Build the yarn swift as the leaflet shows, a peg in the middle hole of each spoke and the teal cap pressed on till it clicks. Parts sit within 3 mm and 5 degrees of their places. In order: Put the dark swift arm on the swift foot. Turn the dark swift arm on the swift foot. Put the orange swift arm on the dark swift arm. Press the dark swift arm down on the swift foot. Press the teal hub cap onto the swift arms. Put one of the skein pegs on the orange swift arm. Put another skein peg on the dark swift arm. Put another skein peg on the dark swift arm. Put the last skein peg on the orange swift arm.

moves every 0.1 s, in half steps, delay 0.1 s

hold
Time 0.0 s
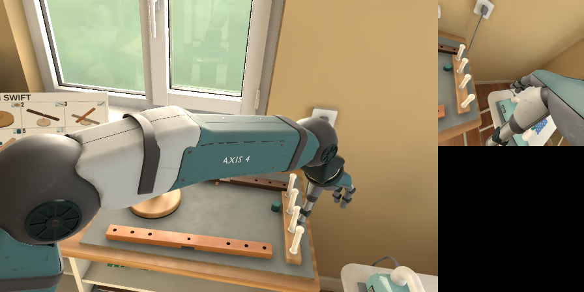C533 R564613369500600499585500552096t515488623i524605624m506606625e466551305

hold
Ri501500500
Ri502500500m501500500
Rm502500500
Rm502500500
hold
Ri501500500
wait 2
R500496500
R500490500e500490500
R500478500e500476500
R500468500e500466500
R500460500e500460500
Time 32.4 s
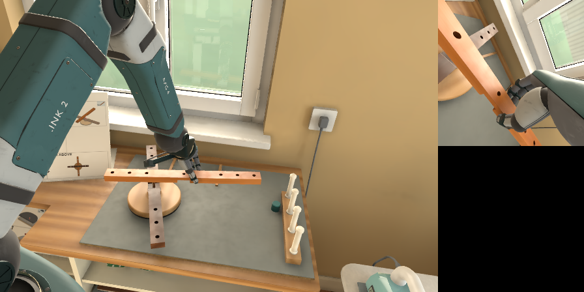C533 R492644433534594502496499600030t516524624i524569625m507569625e462518360

R417518544501484502500
R432514533499488503500
R451508523501492502500
R467506511501496502500
R482502505501498502500
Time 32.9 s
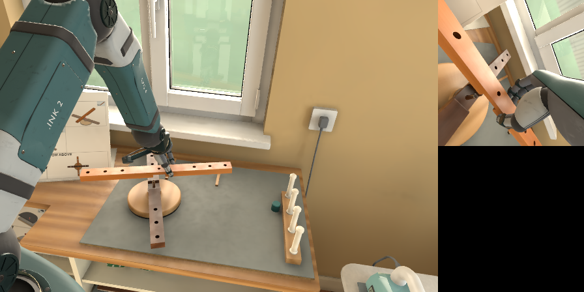C533 R473648443532595506483499598030t516524624i524569625m507569625e454522367

hold
hold
R498498501
hold
R498500497
R498504492500498500500
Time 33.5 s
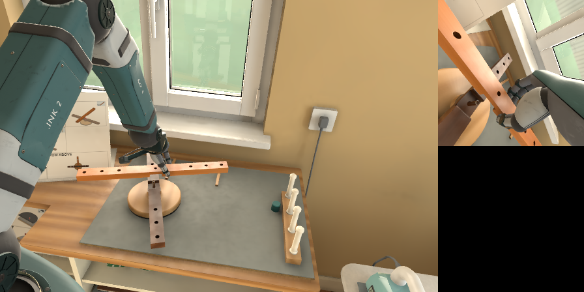C533 R471649444531595507482499598030t516524624i524569625m507569625e453523367

R497508486499496498500
R494512481498496497500
R495514478498496497500
R496514481499496498500
R496512489499498498500
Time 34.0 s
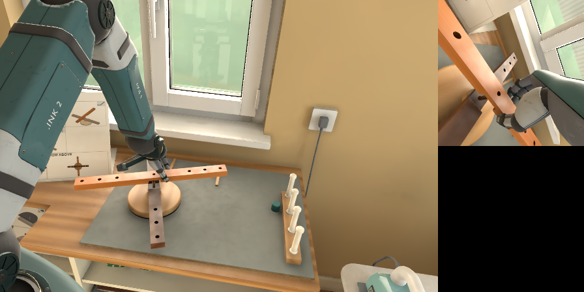C533 R470652440534594507479500598030t516524624i524569625m507569625e453523368

R497510495
R497506499
R498502501
R497500499
hold
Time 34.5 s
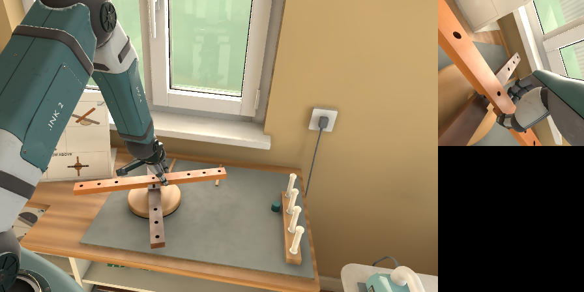C533 R470654439534594507478500598030t516524624i524569625m507569625e454524368

R499500498
R502500499
hold
R501500502
R499500503
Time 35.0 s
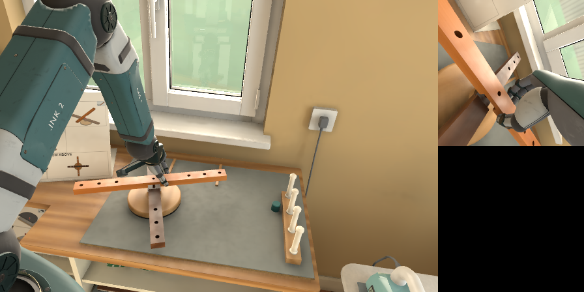C533 R470654438534594507478500598030t517524624i524569625m507569625e454524368

R499500503
R498500501
R497502499
hold
hold
